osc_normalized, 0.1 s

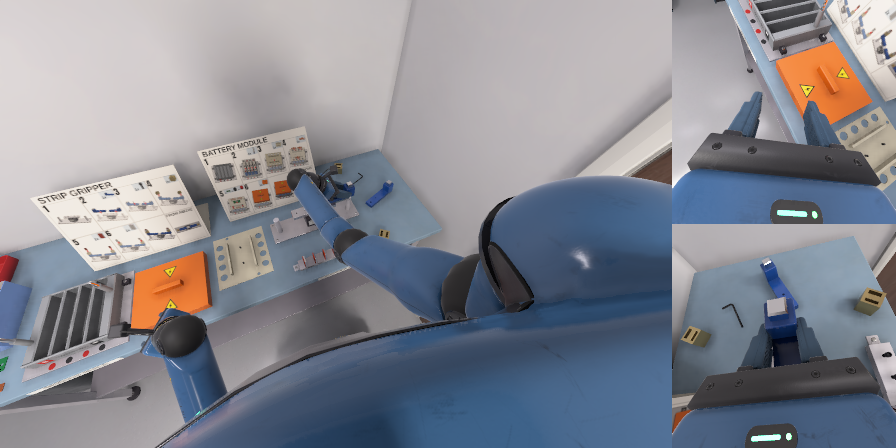R 637 -310 131, -2 -80 -59, -100 2 0, 36. L 365 352 180, 43 61 -67, 82 -57 0, 59. Base. Camera 95 -29 809, 51 -22 -83, -41 -91 0

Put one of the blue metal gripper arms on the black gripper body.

[0.001, -0.002, -0.007, 0.000, 0.000, 0.000, 1.00, 0.000, 0.000, 0.000, 0.000, 0.000, 0.000, -0.26, 0.000, 0.000, 0.000]
